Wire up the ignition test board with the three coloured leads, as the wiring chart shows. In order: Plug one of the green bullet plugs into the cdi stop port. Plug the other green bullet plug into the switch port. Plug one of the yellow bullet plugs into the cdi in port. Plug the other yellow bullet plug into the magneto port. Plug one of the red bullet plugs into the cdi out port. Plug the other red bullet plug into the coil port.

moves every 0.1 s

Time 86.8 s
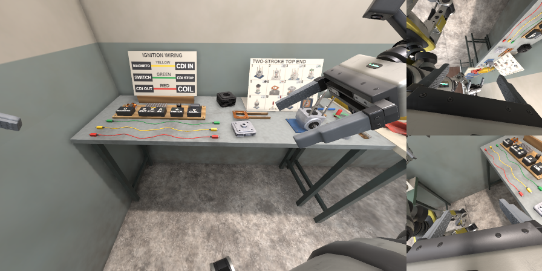C542 R536534300424564511519505598110e615559276 L445529268571564531490466593110e372546213 E483541

hold
B503500496
B510500485
B519499470
B529499455
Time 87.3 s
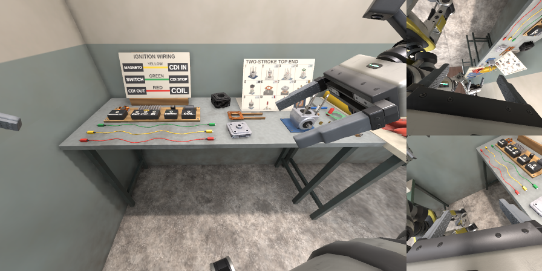C541 R536534300424564511519505598110e615559276 L445529268571564531490466593110e372546214 E483541

R501501501 B537498444
L500500502 B542498435
B545497429
R501500500 B546497427
L501500500 B546497429
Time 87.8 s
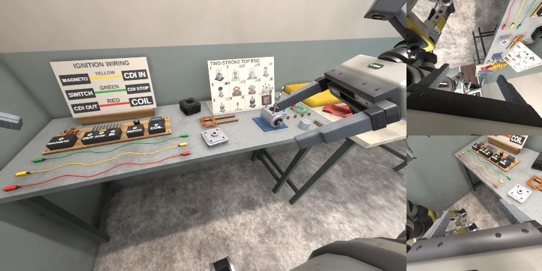C542 R536535300424564511519505598110e614559276 L445529269571564530490466594110e373546208 E483541

B543497434
B537498442
B530499453
B521499466
R499500499 L499500499 B512499481
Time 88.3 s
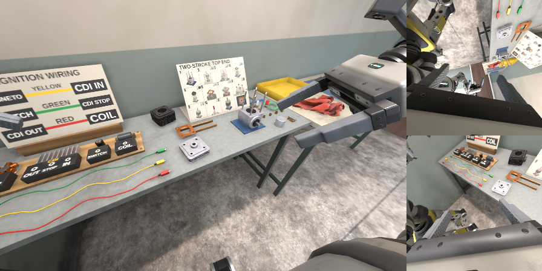C542 R536535300424564511519506598110e615559275 L445529268571564530490466594110e372546214 E483541

hold
R499499499
hold
L500500500
L500500500
hold
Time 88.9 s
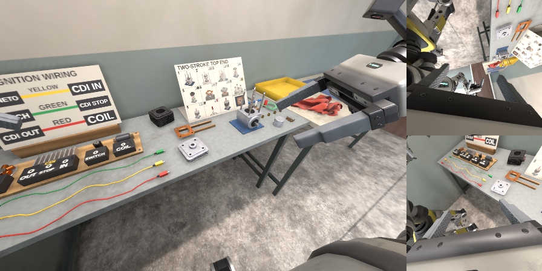C542 R536534300424564511519505598110e615558276 L444529268571564531490466593110e372546213 E483541

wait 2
E506500
E527500
E559499
E593498
E619498
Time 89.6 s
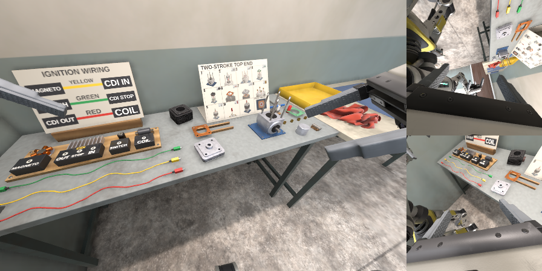C542 R546534294427564522533505594110e620559259 L451529276574564520504466594110e372546232 E491541

E632498
E630498
E612498
E582498
hold
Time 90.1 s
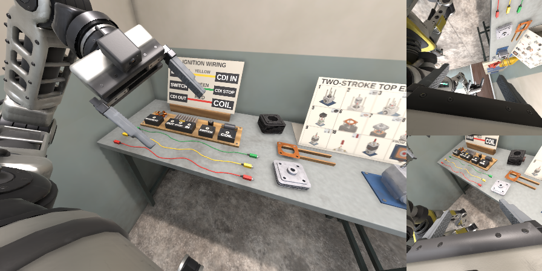C541 R577535249458564564586505551110e612559174 L492529296570564468563466570110e403546312 E531540

hold
hold
hold
hold
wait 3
L500500501501500500500
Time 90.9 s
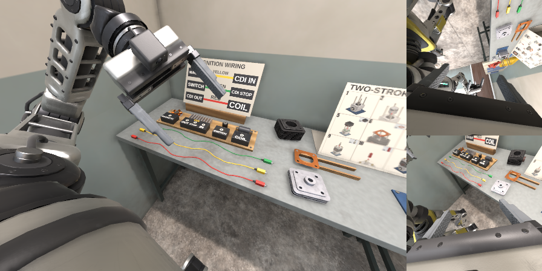C541 R578535243462564567589505545110e608559166 L497529296568564463568466565110e410546319 E535540

L501501504502501499500
L503502508504502498500
L504503511505502498500e502500501
L505504514507503498500e501498501
L505505518509504497500e502499501
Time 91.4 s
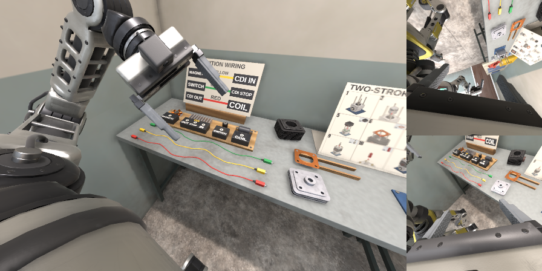C541 R578535243462564567589505545110e608559166 L499531301568565466569457558110e411546320 E535540

L506506521511505497500e503499502
L507509525513505498500e504499503
L507511528515506498500e502499502
L506513530516507498500e503500502
L506516533517508499500e502500502
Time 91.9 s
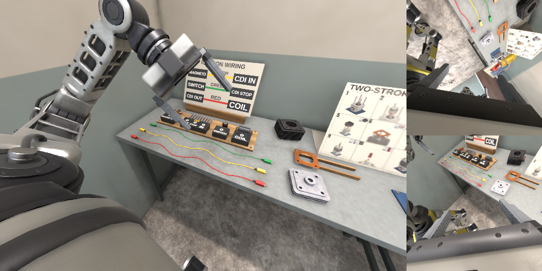C541 R578535243462564567589505545110e608559166 L503537316567570476573442536110e412546321 E535540

L505519535519509501500e504499503
L504522537520511502500e504499503
L502525538521512504500e506499504
L499528540522513506500e506500504
L497529540522515507500e504500503
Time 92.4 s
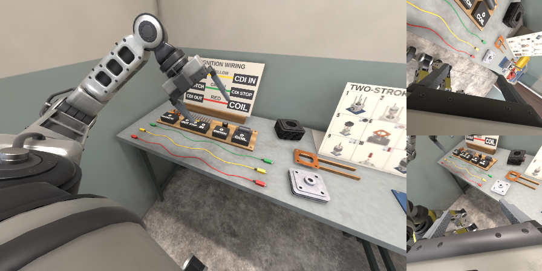C541 R578535243462564567589505545110e608559166 L504548334560579488580440500110e415546323 E535540

L494532540521516509500e504499503
L490534541521517512500e504499503
L487535540521519514500e506499504
L483536539520521516500e505500503
L479536538518522518500e504497503
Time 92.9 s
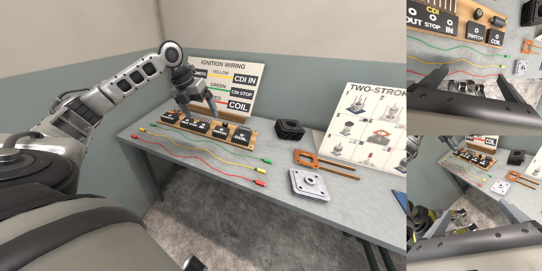C541 R578535243462564567589505545110e608559166 L497569358536593505581472449110e418546325 E535540

L475535536516523520500e504497503
L472533535514524521500e505499503
L469531533512525523500e505499503
L467528530510525524500e505498503
L465524528507525525500e505498503
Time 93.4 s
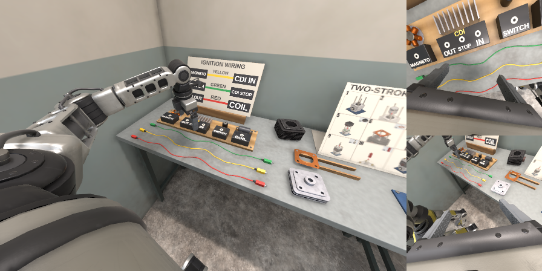C541 R578535243462564567589505545110e608559166 L481586376501598518551515415110e421545326 E535540

L463521526505524525500e505498503
L462517524502523525500e504499502
L462514522500522525500e505498503
L464510520499521525500
L465506517497520524500
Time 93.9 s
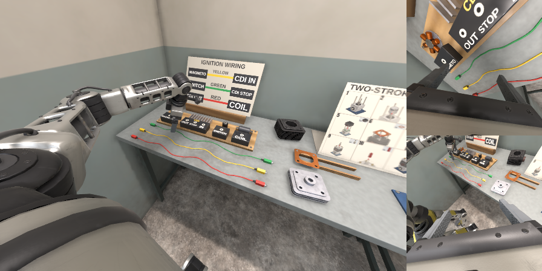C541 R578535243462564567589505545110e608559166 L463593387469592525506529404110e423544328 E535540

L467503515496518523500
L469501514495515521500
L472499512495513519500
L475498510495512518500
L478497508495510516500
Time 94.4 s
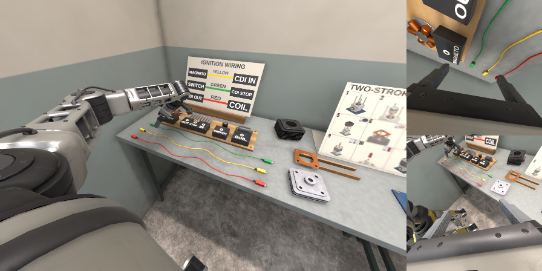C541 R578535243462564567589505545110e608559166 L445593394442576530468513406110e425544329 E535540

L482496507495508514500
L485496506496506511500
L489497505497505508500
L492498503497503506500
hold
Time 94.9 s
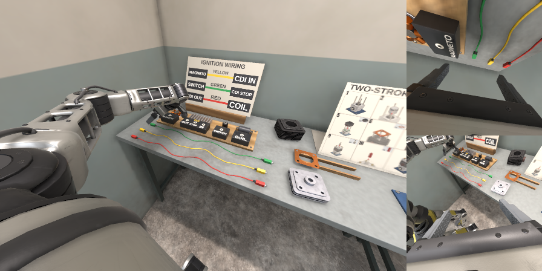C541 R578535243462564567589505545110e608559166 L439592397434568531458501409110e425543329 E535540

L499500500500501501500
Le499497500
L499500500
hold
L500500500500499500460
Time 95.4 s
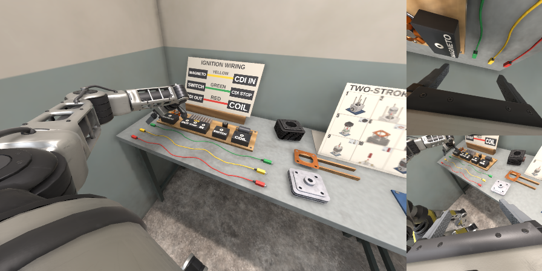C541 R578535243462564567589505545110e608559166 L439592397433567532458500409110e425543329 E535540

L500500500500499500460
L501500500500500500460
hold
L500500500
L500500500500500500460
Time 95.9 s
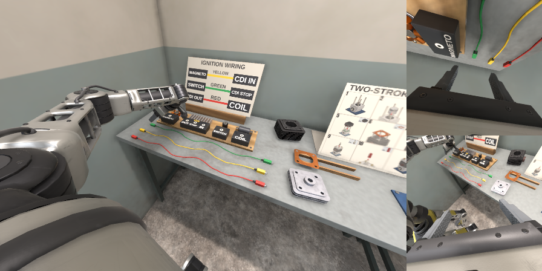C541 R578535243462564567589505545110e608559166 L439592397433567531458500409072e426543329 E535540

L500500500500500500460
L500500500500500500469
hold
hold
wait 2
L495507502500500500490
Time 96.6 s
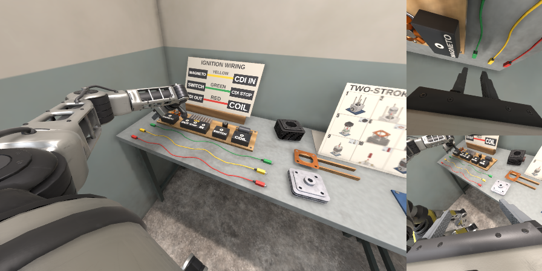C541 R578535243462564567589505545110e608559166 L439592397433567531458500409021e426543329 E535540

L491514505
L488519507
L488521508500501500500
L487521507
L488520507
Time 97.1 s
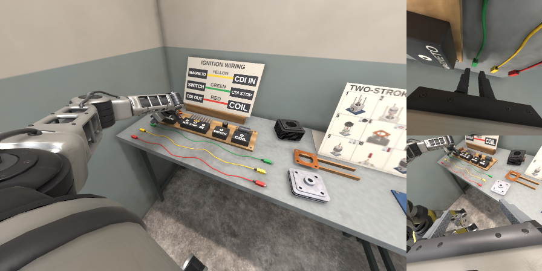C541 R578535243462564567589505545110e608559166 L432603401433567531458500409021e426546329 E535540

L490518505
L492515504
L494510503
L497506502
L499503501
